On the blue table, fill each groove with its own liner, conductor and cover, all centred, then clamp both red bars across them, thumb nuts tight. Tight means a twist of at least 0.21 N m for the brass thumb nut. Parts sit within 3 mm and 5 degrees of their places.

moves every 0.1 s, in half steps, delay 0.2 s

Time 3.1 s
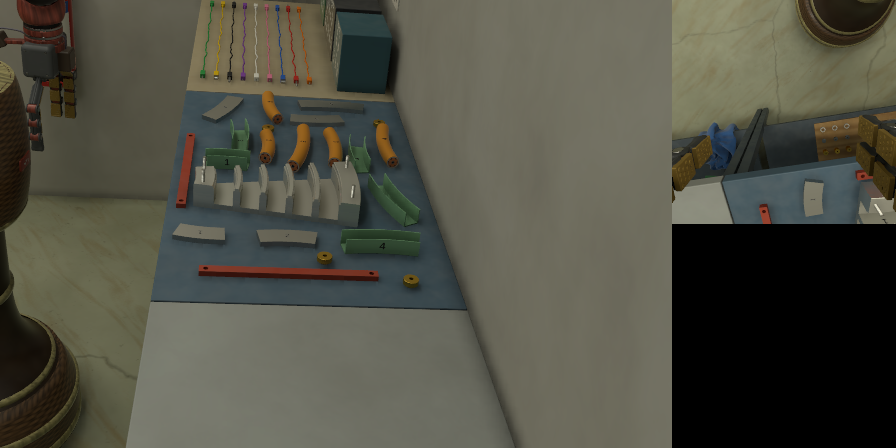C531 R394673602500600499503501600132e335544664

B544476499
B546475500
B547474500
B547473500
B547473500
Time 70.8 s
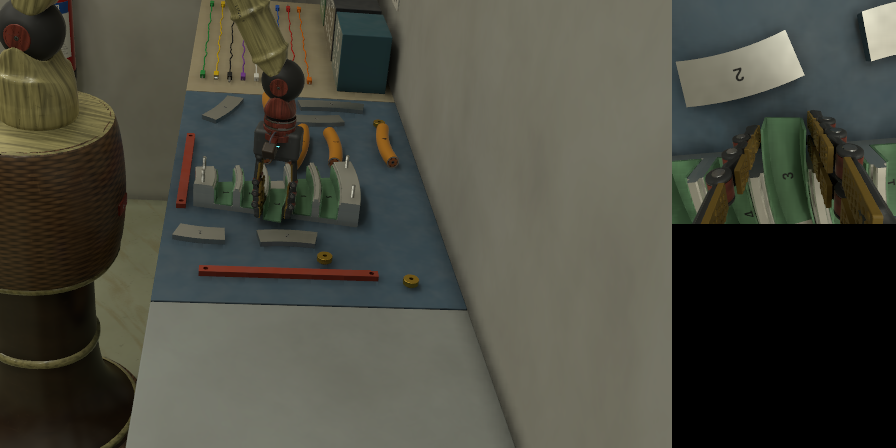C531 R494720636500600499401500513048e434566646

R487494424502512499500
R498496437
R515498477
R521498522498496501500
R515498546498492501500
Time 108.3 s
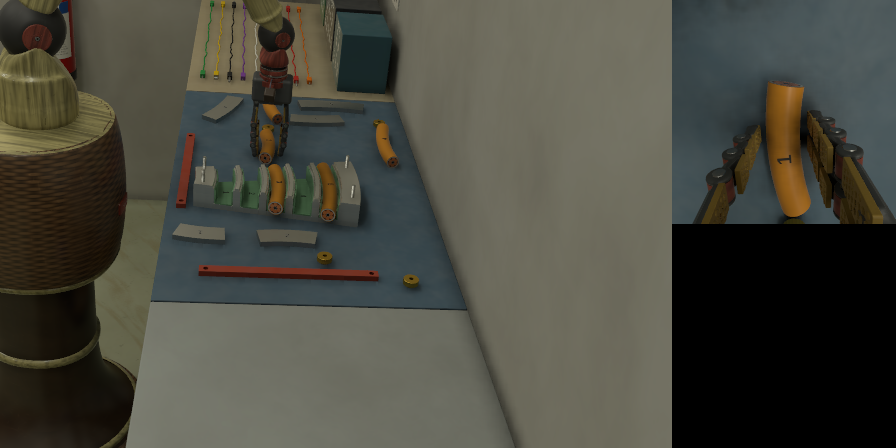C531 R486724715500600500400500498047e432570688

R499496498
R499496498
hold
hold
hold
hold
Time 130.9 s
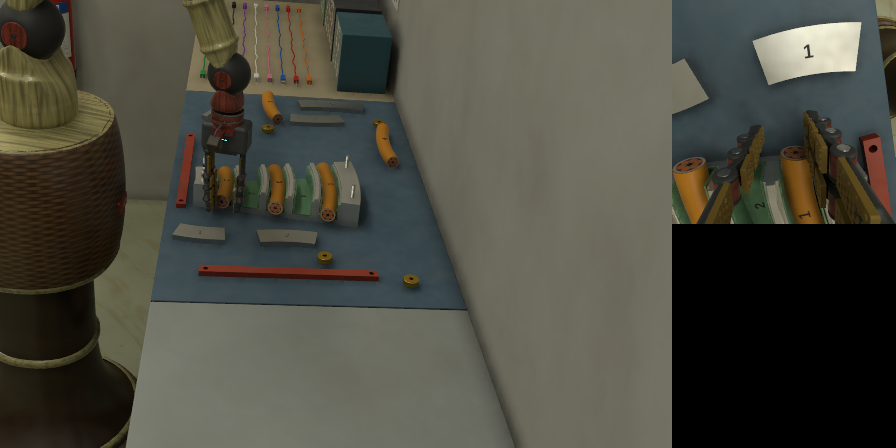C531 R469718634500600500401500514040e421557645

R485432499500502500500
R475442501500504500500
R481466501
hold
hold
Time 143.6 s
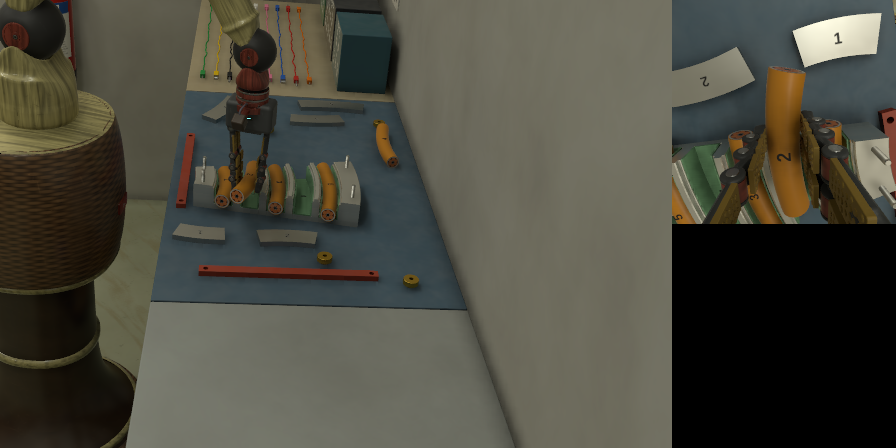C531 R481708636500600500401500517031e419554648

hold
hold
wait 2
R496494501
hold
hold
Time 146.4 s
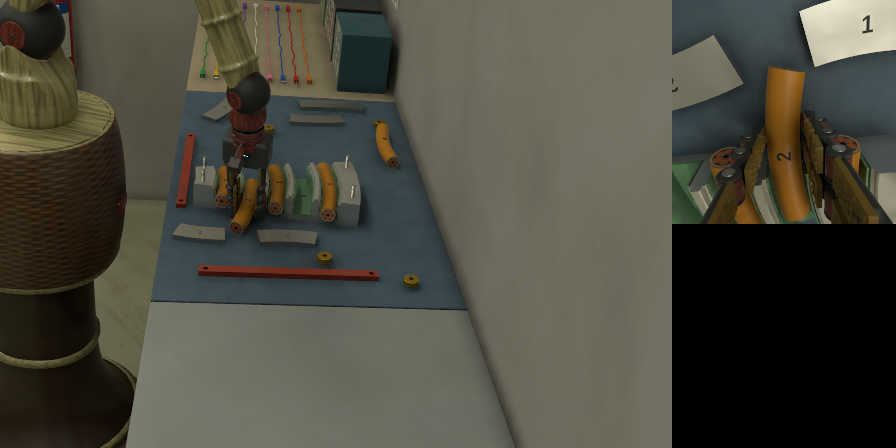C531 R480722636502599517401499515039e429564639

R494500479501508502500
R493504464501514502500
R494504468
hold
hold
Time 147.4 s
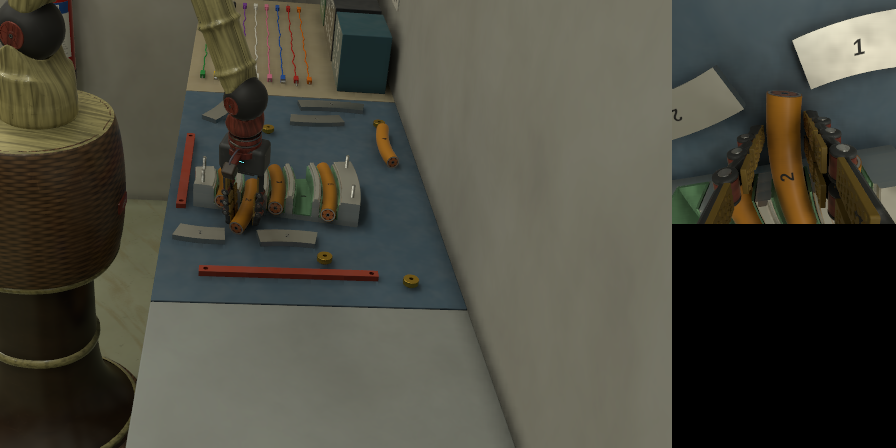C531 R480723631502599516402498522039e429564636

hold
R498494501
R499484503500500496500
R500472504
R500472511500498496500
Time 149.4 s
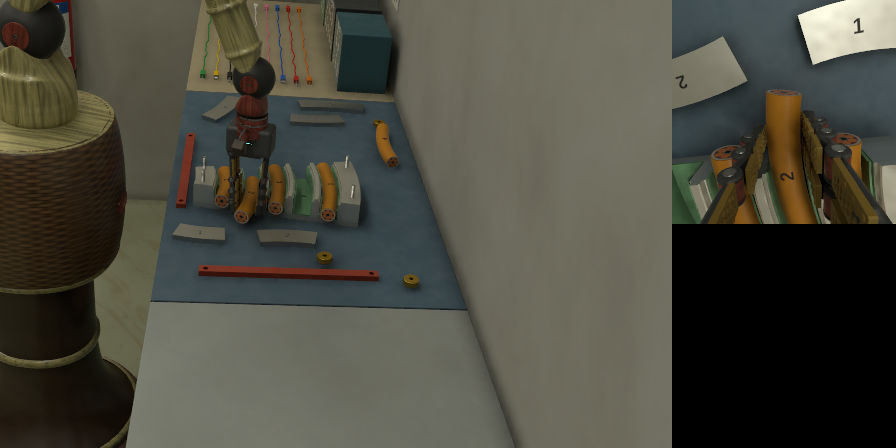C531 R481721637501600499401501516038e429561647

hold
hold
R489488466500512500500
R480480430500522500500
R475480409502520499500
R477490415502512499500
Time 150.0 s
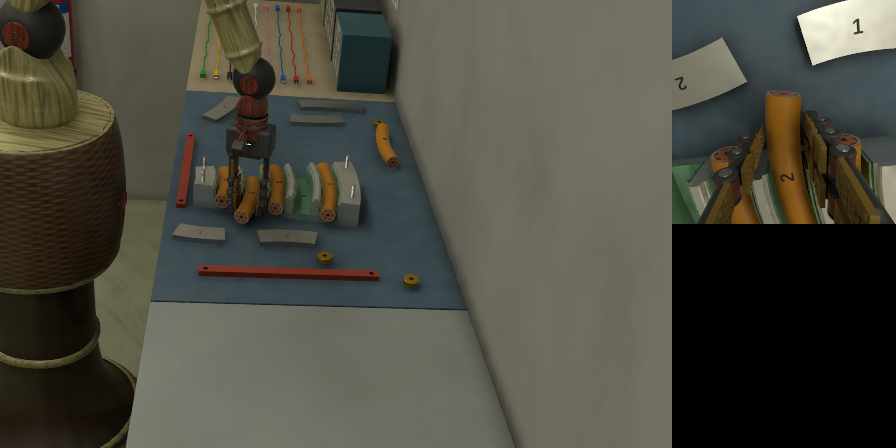C531 R480721636500600499402500518040e429561646

R498496448
R518498485
R521498511496498501500
R511498519
R505496519499496498500
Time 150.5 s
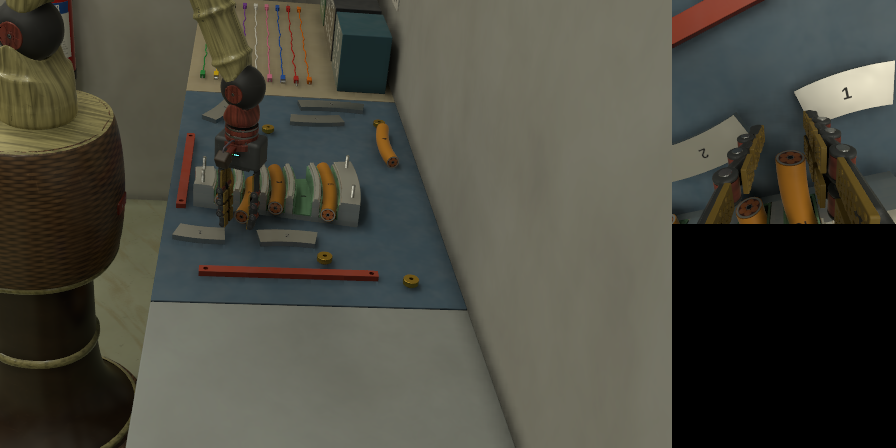C531 R479718620501600501404501528040e426560637

R503496518500494500500
R503498518500494500500
R505498519500494500500
R505498519502494499500
R503496518500494500500
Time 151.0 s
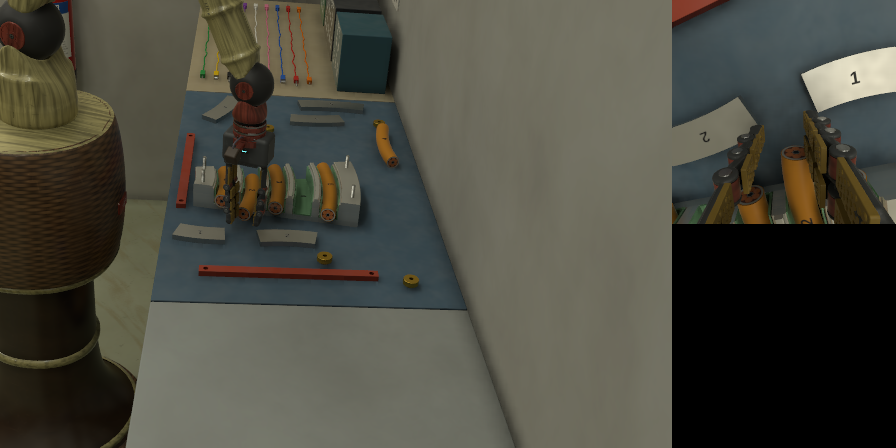C531 R481718624500600499403500525040e427561640

R503498518500494500500
R503498520500494500500
R503498520502494499500
R503496518501494497500
R503496518499494498500
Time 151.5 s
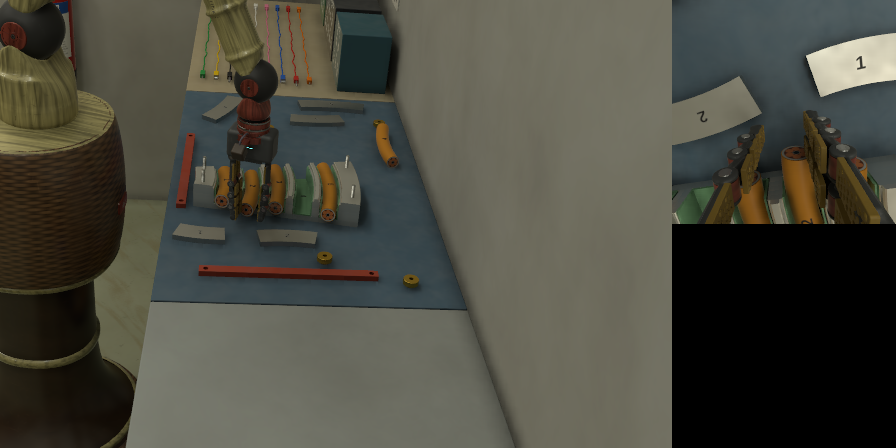C531 R482718629500600499402500519040e428561642

R503496518500494500500
R502498516
R500498513500496500500
R499498503
R497492493
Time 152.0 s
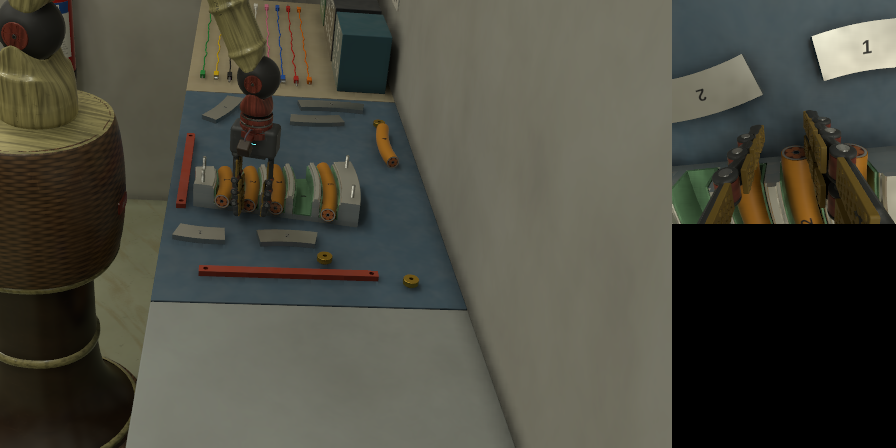C531 R483718633500600500401500514040e429561645

R495468491
R492442495502502499500
R483432500502504499500
R477442500500504500500
R481466501
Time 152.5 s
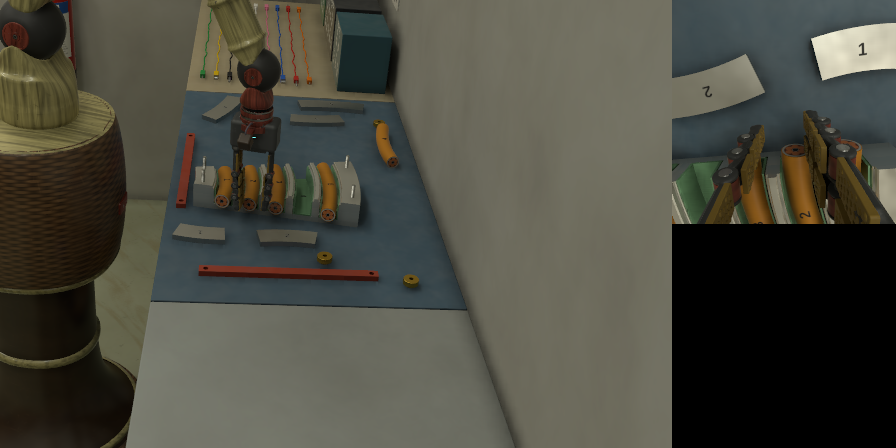C531 R483713633501600500401501513040e425557645

hold
hold
hold
hold
R503474509500508500507
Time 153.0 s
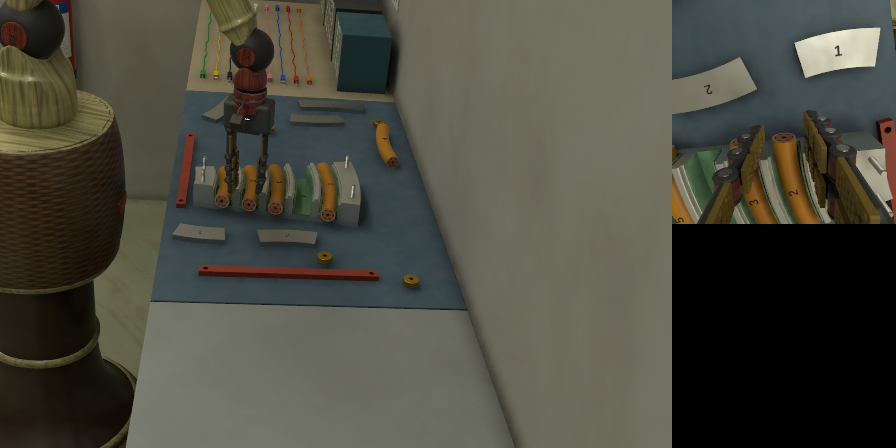C531 R480706633501600499401501515040e418553646

R515456524500518500500
R538456552500534500500
R554476576500550500500
R566490591500562500500
R568496592500568500500
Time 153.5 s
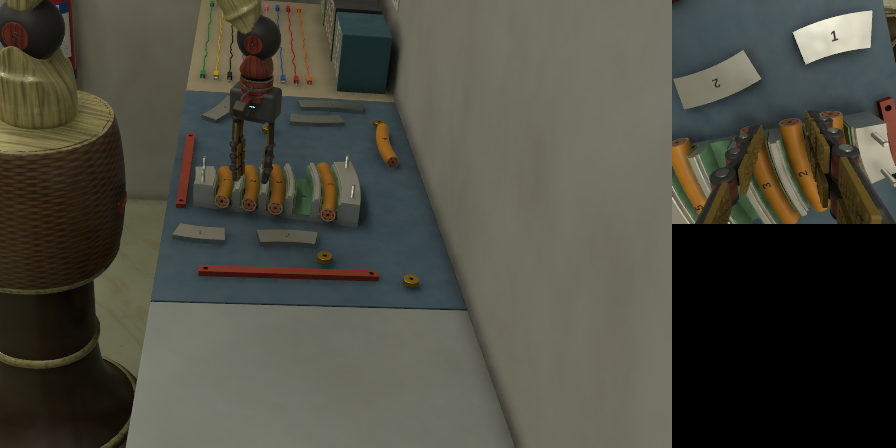C531 R483700638501600499404501527046e416551649

R564498591502570499500
R563498588502572499500
R559496585502574499500
R560498582502574499500
R558498581501572497500
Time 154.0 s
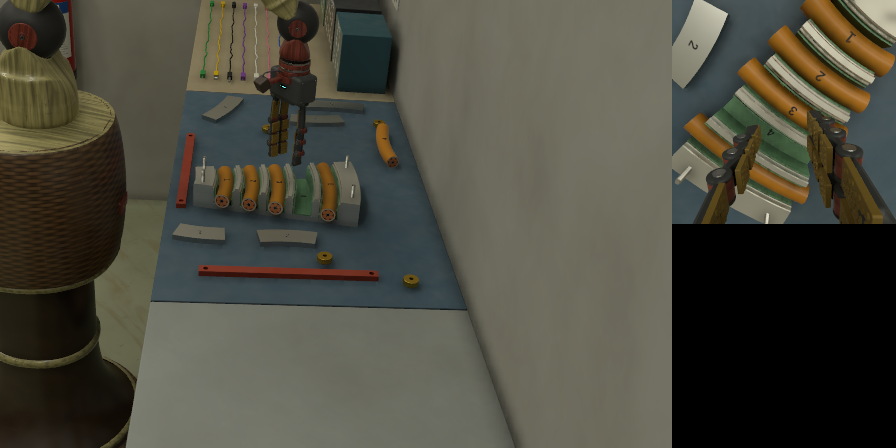C531 R500699661500600499435501576047e426555659

R557498579501572497500
R556498577501572497500
R556498577502572499500
R558498576502572499500
R556496577500574500500
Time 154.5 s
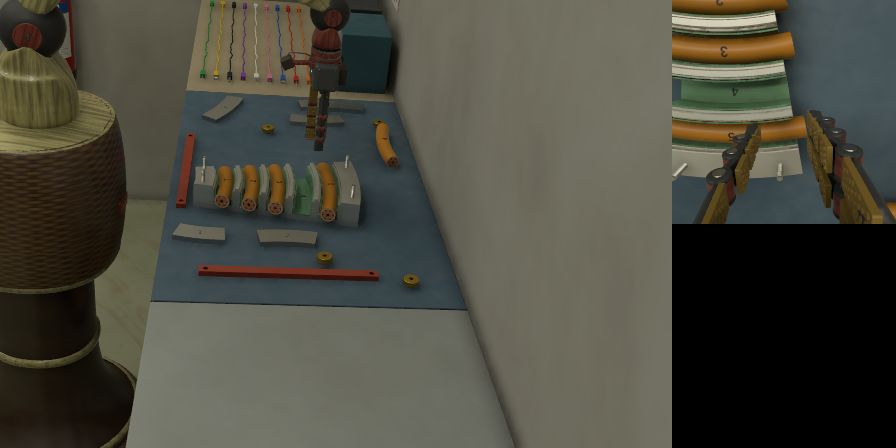C531 R516699682500600499493501600047e436562669

R556498577500574500500
R557496579501572497500
R558498581501572497500
R561496584501572497500
R564498585501572497500
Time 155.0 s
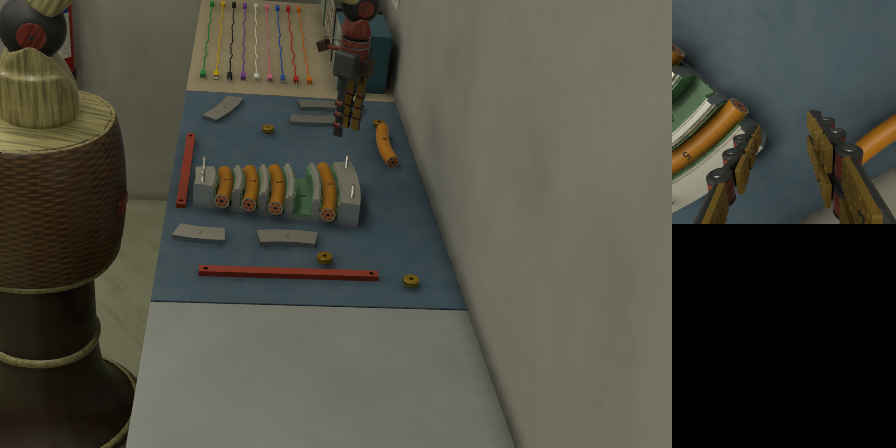C531 R531699702499600498554502584047e447572679

R565498589501570497500
R563504590501568497500
R562512586501564497500
R550534571502552499500
R539552554502538499500
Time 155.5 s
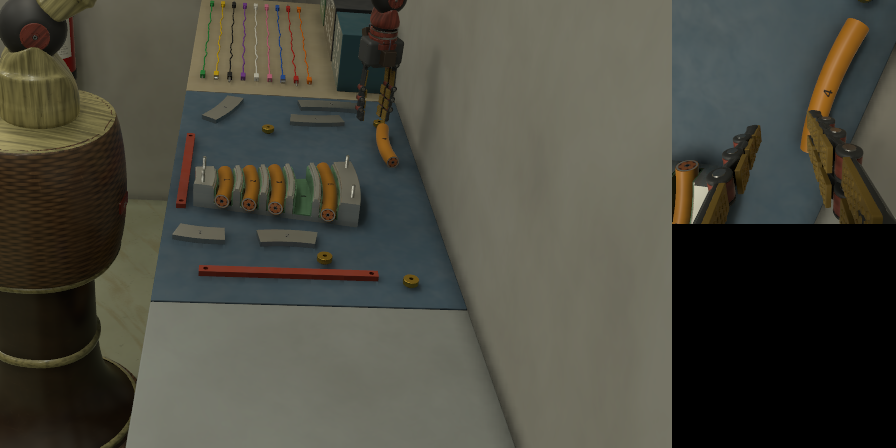C531 R548699725499600499593501536047e457588691

R521558528501522497500
R509548512
R498524501
hold
hold
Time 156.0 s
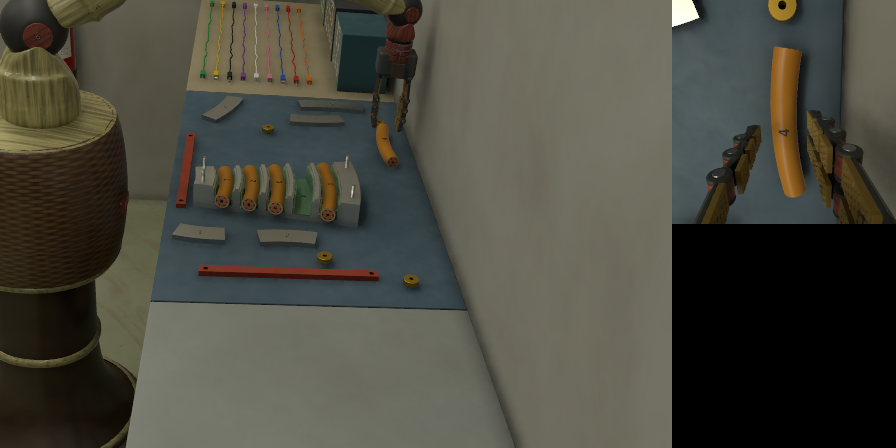C531 R557712737499600499600501507047e465608698

hold
hold
hold
hold
R496494495
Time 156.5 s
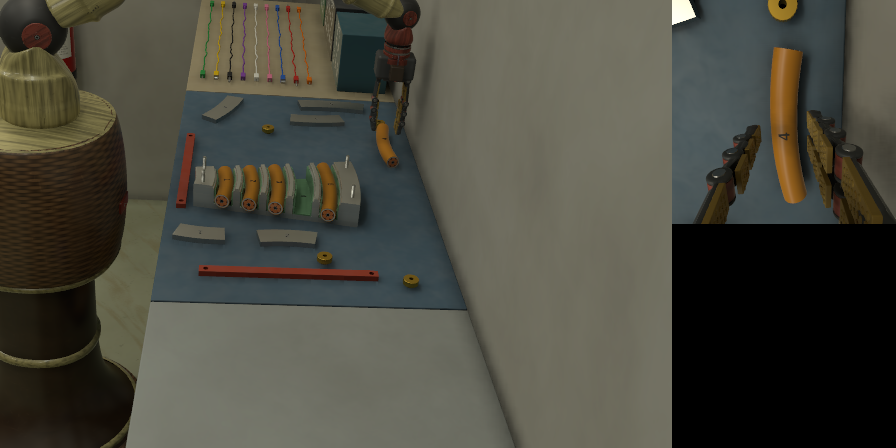C531 R557712737500600499600500507047e465608698

hold
hold
R497496497
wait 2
R496514495
R495532493
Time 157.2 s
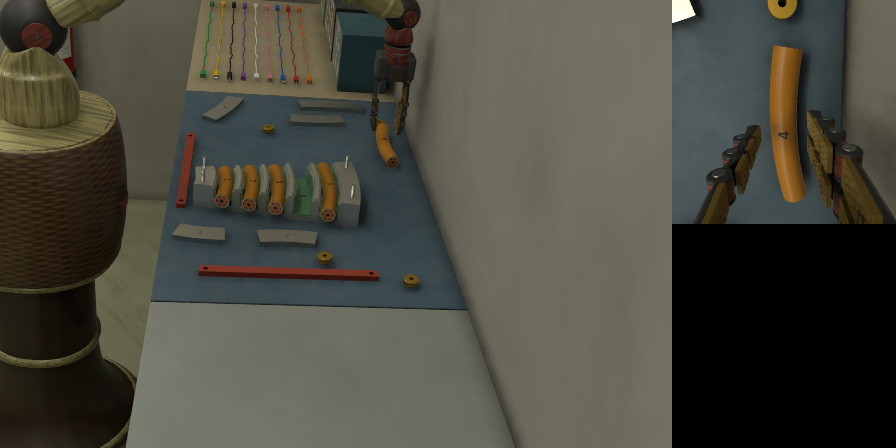C531 R557712737500600499600500507047e465607698

R495546493500502500500
R499542496
R497532497
R495522498502500499474
R495508498
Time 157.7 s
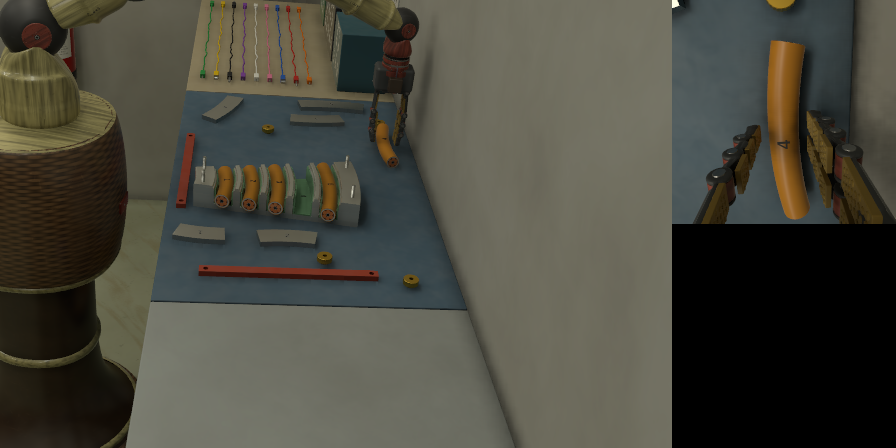C531 R557721736500600499600500507047e466612698

R497500497
hold
hold
hold
hold
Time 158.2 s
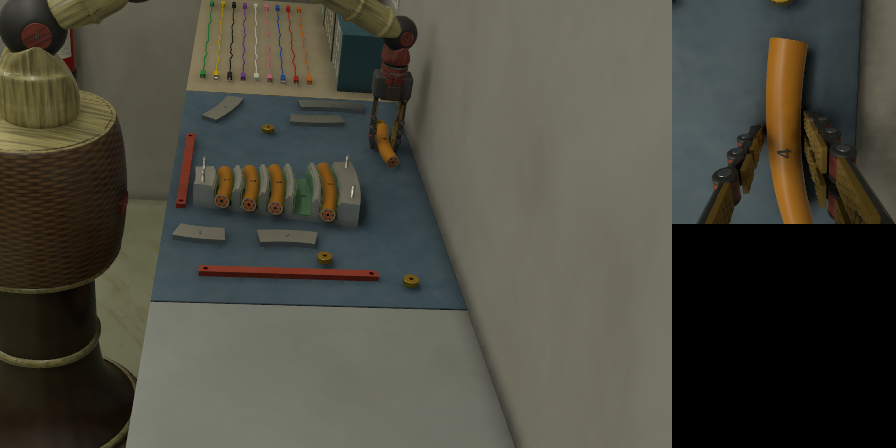C531 R557724736500600500600500507036e467614698

hold
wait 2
R497492497
R497466499
R497432497500498500500
R497394491499480498500
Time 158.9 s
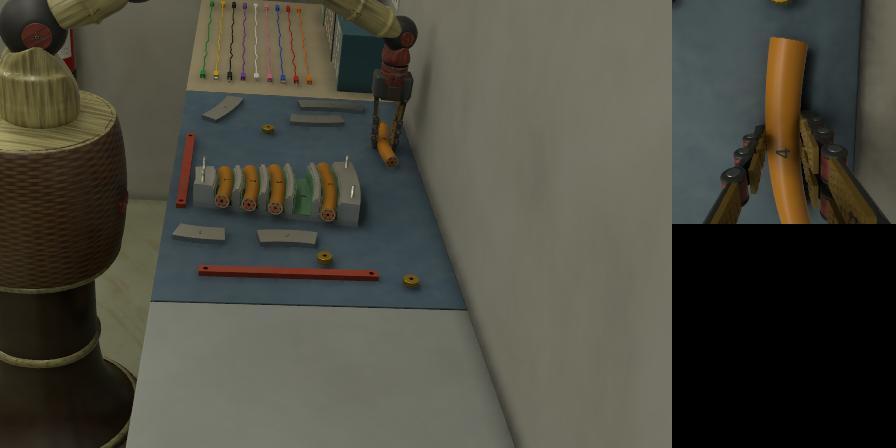C531 R557724736500600500600500507030e467613698

R490374480499460498500
R479390461500448500500
R473416444502444499500
R468448431500442500500
R468462426500442500500
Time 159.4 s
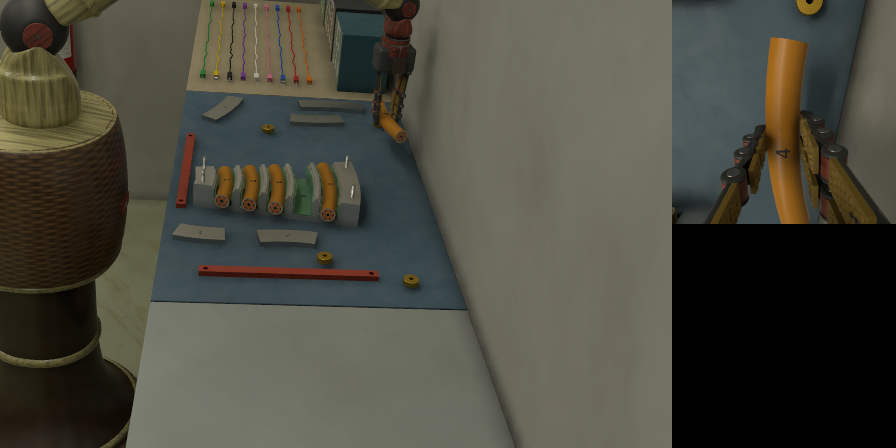C531 R555704733500600500595500530030e462598695

R464476426498444501500
R464482426500444500500
R465486428500442500500
R465488430500442500500
R466488432498444501500
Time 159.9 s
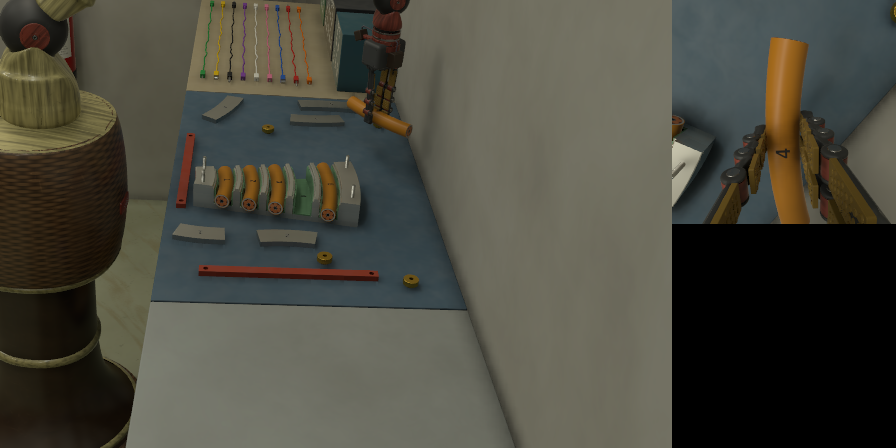C531 R547698715500600500569500573030e455583685

R466490432498444501500
R467488433500442500500
R466490432500442500500
R467490433500444500500
R467490433499444498500
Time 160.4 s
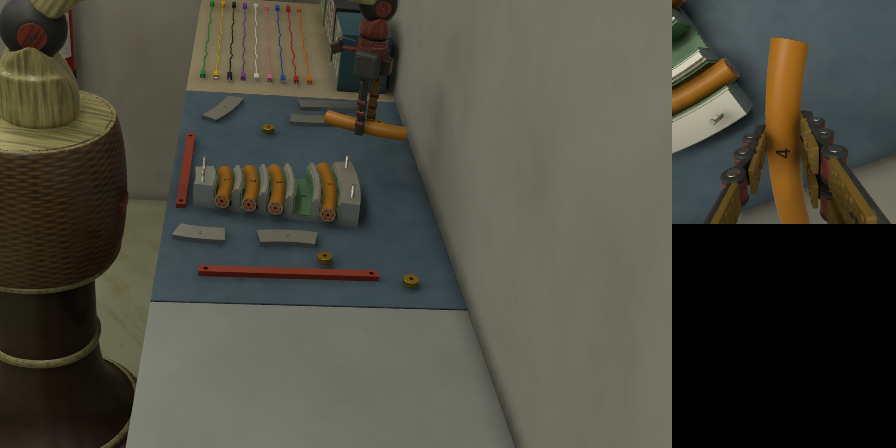C531 R539697698500600500523500597030e450575676

R467492433500442500500
R467490433500442500500
R466490432500444500500
R466490432500444500500
R465490430500442500500
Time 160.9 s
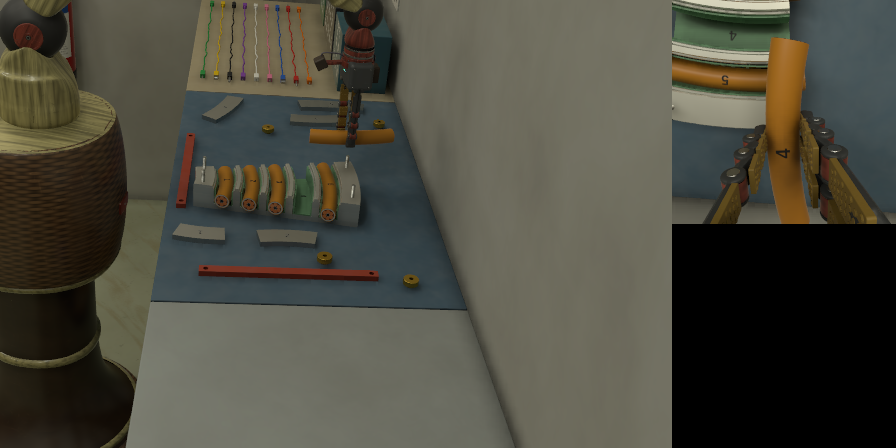C531 R531697681500600500472500596030e444568668

R465490430500442500500
R465492428500444500500
R464490426500444500500
R462490422500442500500
R462490420499442498500
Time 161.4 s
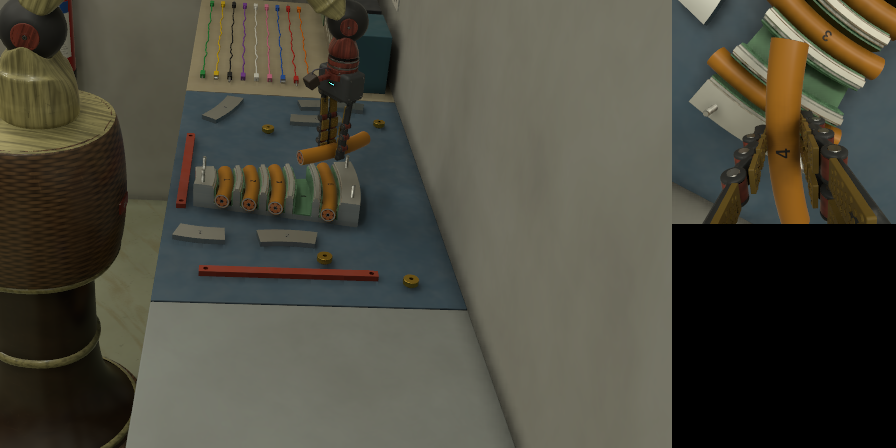C531 R522697663500600500429500570030e439564660

R458494415500442500500
R457498414500446500500
R459514419500458500500
R467528435500474500500
R480538463500488500500
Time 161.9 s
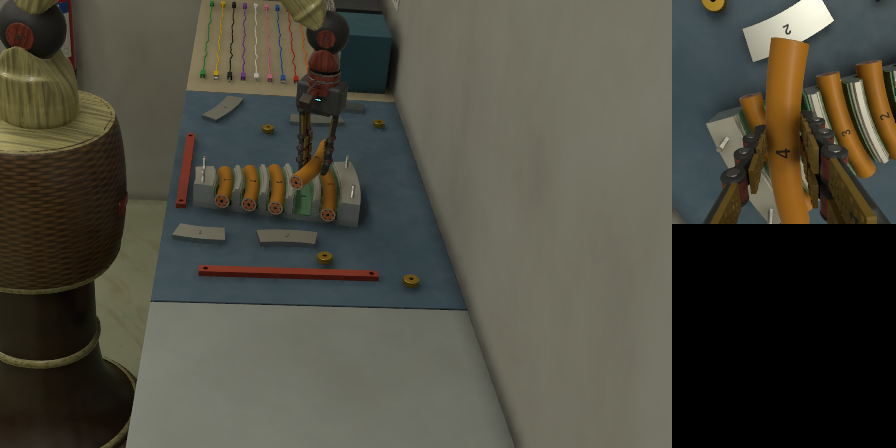C531 R513698643500600500404500527030e433560651

R493536486
R498520501
Re521506499
hold
R496488500500500500500
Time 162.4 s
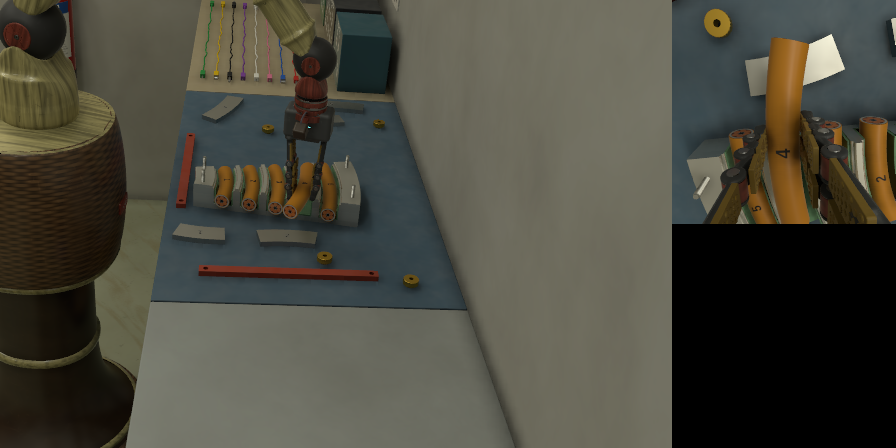C531 R509707634500600500401500515030e435563646

R497490499
hold
R498500501
R497512499500498500500
R496524500500496500500
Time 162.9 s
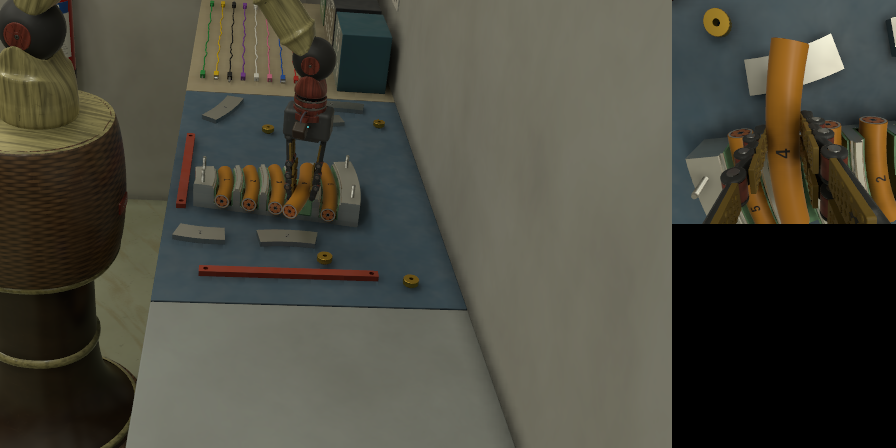C531 R508707634500600499401500514030e436563646

R496532501
R497534503502498499500
R497534503
R499524503
R498516501504500499500
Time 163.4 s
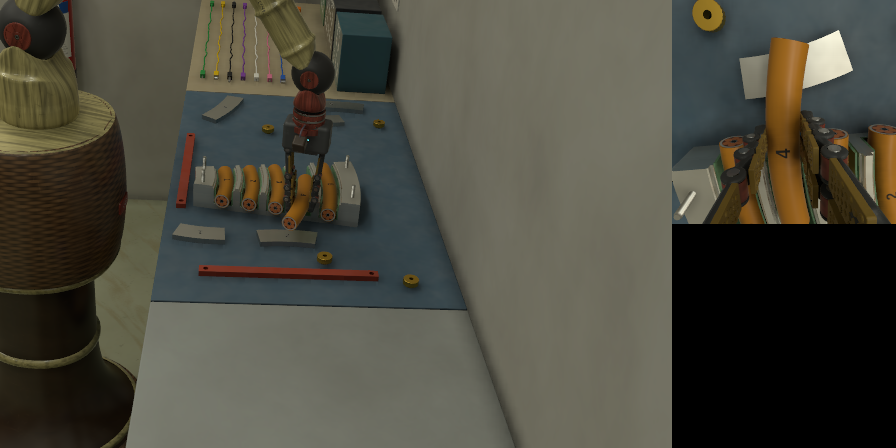C531 R508715634500600500401500512030e440567646

R499508498506500498510
hold
hold
R497498499
hold
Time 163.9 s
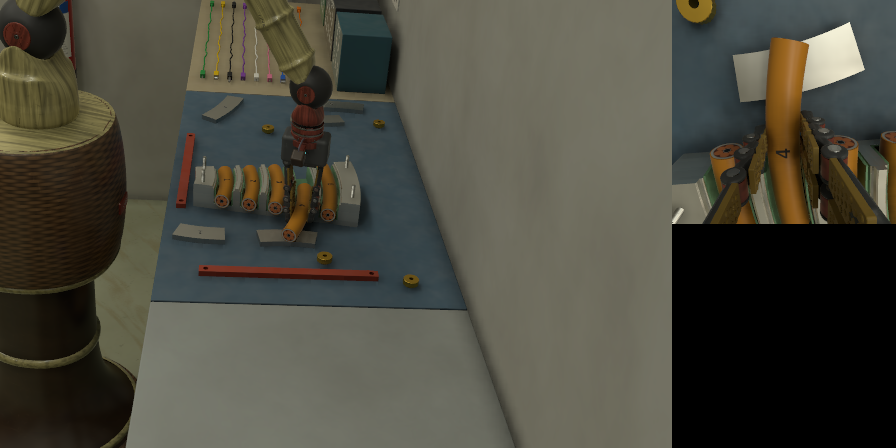C531 R508721635501600502401501512030e442570644

hold
hold
hold
R496498489500504500500
R494498466500512500500
R493498458500514500480
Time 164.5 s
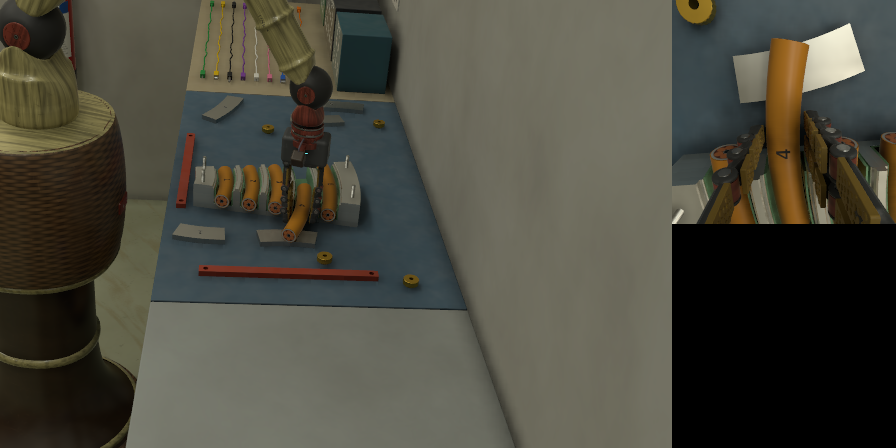C531 R508721635501600502401500512040e442571644

R494498472
hold
R498496501500500500500
hold
R498496501
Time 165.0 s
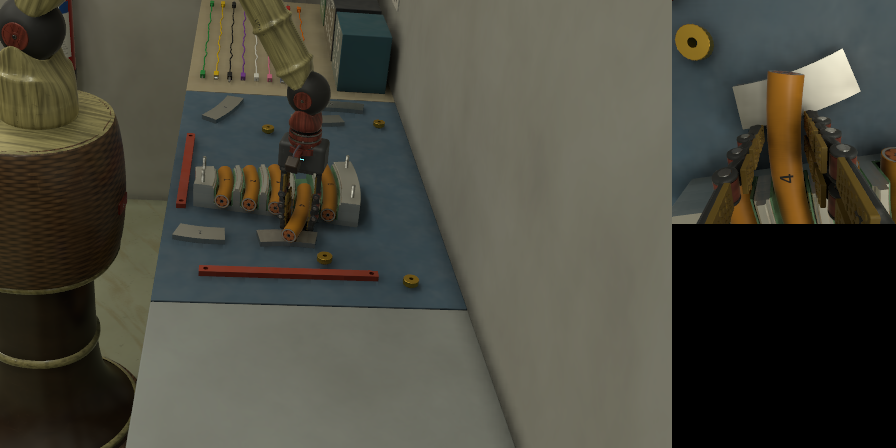C531 R508721628501600502402500519040e442571641

hold
hold
R498494501
R498486501
R500484504
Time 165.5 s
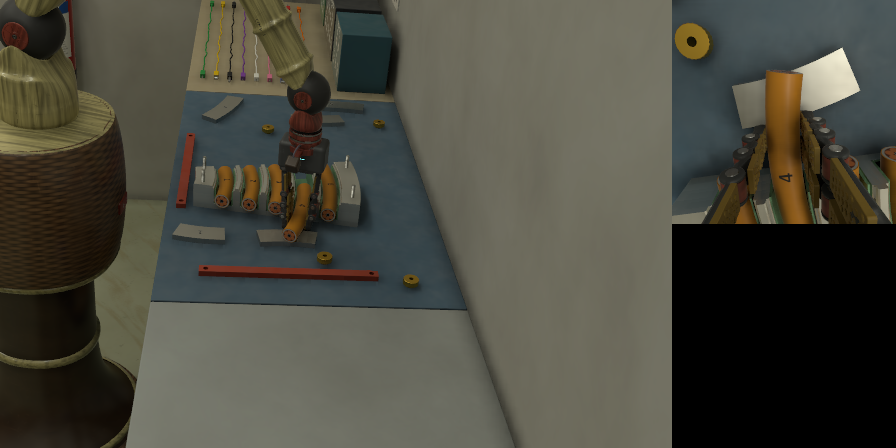C531 R508721629501600502402500519032e442571641

R500484513500496500500
R503488518
R503490520502494499500
R503486520
R501486521502494499500
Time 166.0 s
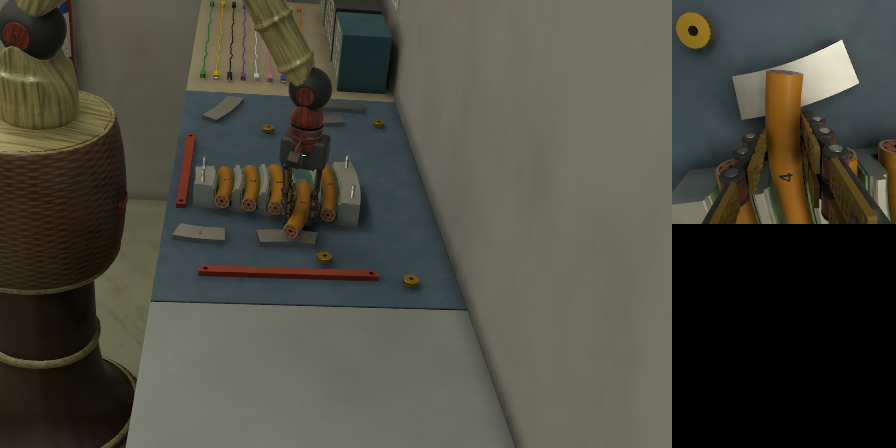C531 R508720631500600502402500517032e442570642

R501490515
R501498508497498499500
R501508502496500500510
R500506500496500500508
hold
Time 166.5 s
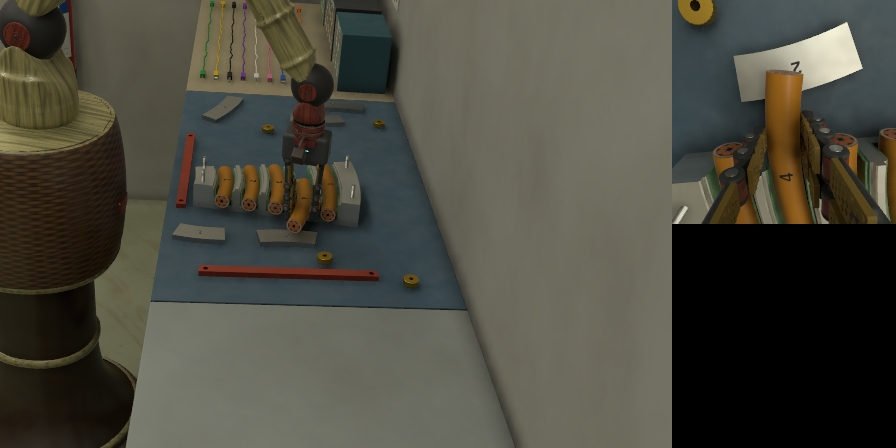C531 R509720635500600501401500514032e443570645

hold
hold
hold
hold
hold
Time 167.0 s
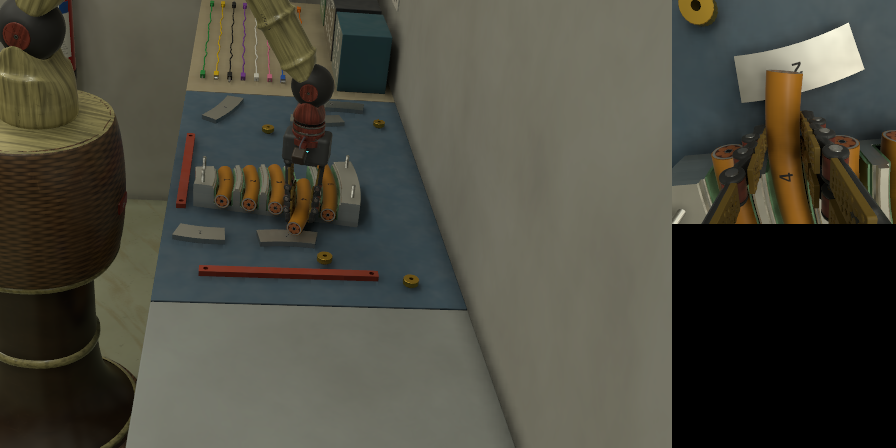C531 R509721635500600500401500513032e443571645

hold
hold
hold
hold
hold
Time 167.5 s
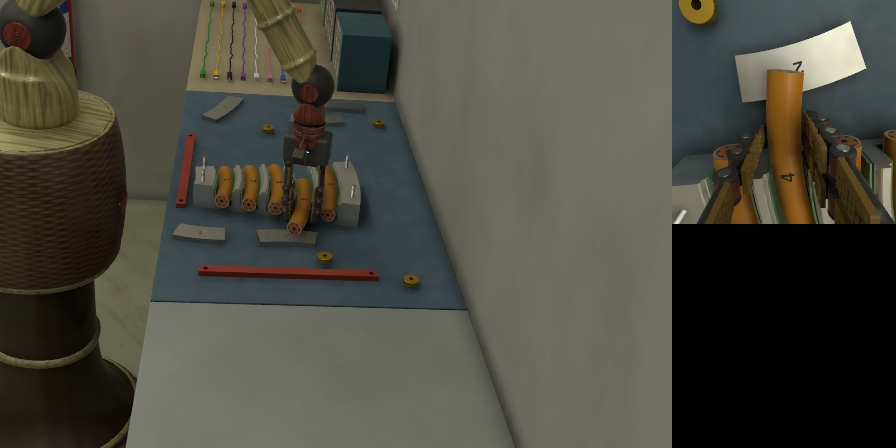C531 R509721635500600500401500514040e443571645

hold
hold
hold
R498498501
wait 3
R491486471500508500500
R485478442500516500500
R480480422500520500500
R478490423500518500500
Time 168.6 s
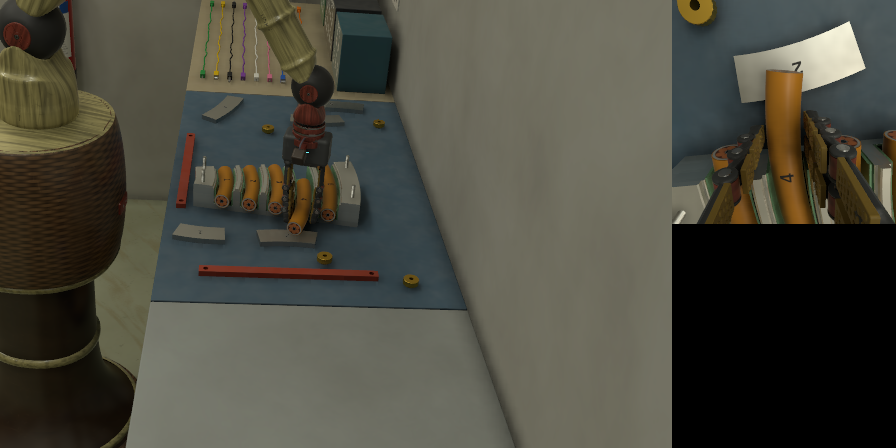C531 R509721634500600500401500515040e442570644

R478496425500512500500
R483498432
R501498457
R519496489
R521496511
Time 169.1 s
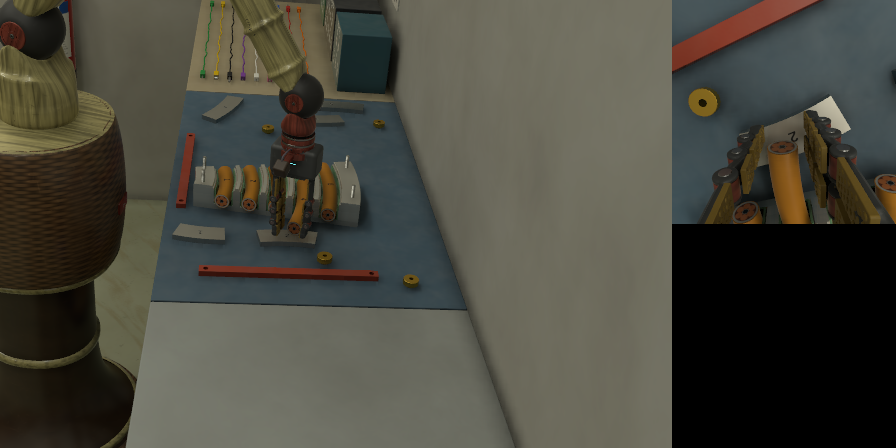C531 R504718614501600500404500527040e439569635

R512498521498498501500
R504498522498496501500
R501496521499496498500
R502496523499496498500
R504496522500496500500
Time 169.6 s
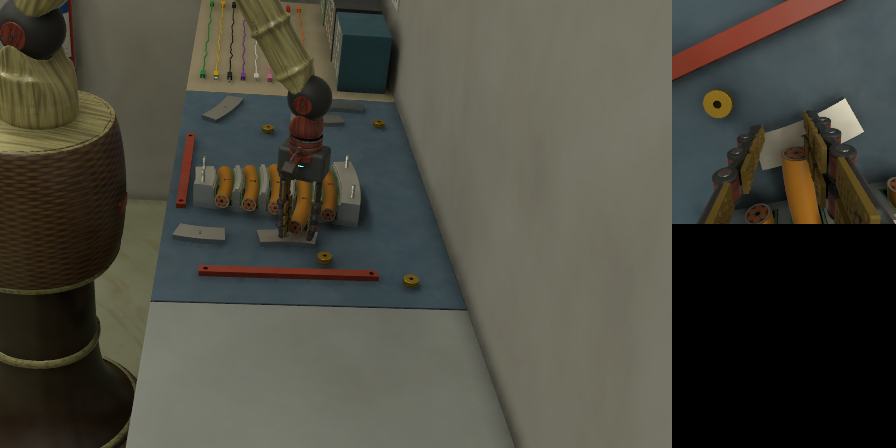C531 R508718615500600500403500526040e441571635

R504498522500494500500
R506498521
R504498522500496500500
R504498522500496500500
R501498521500494500500
